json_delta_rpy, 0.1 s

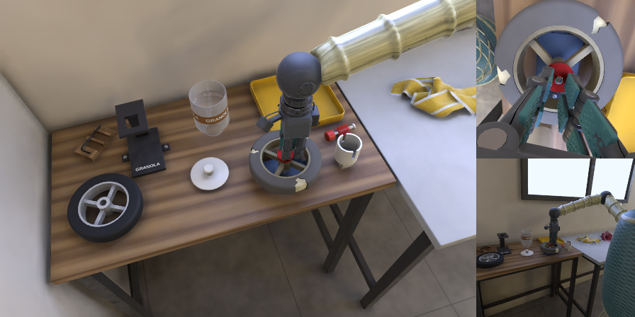R 645 -237 900, -1 1 -100, 76 -65 -1, 18. Camera 349 189 1612, 43 -37 -82, -71 -70 -6

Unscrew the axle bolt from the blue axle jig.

{"arm": {"position": {"x": -0.4, "y": 1.0, "z": 0.3}, "rotation": {"roll": 0.2, "pitch": 0.0, "yaw": -11.1}}}
